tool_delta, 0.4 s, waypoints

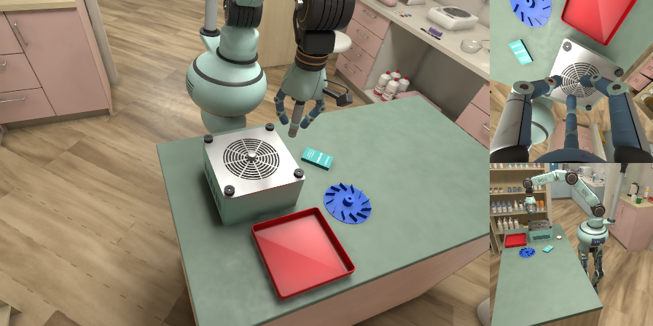R 141 420 509, 0 100 0, -96 0 -28, 33, tips 0 -25 146, 21 12 146, -21 12 146. Base. Camera 1560, 5 74 67, 100 -7 0

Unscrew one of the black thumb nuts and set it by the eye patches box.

R530470554500501600501t500500500i500500500m500500500 B500500500
